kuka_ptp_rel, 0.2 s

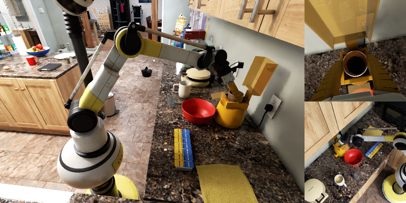R joints -25 39 108 -18 58 30, 784 279 187, 59 0 -81, -1 -100 0, 72. Torso joints 121. Camera 400 -488 627, -10 83 -55, 99 11 -1

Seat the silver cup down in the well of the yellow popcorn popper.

GRIP(99.8)
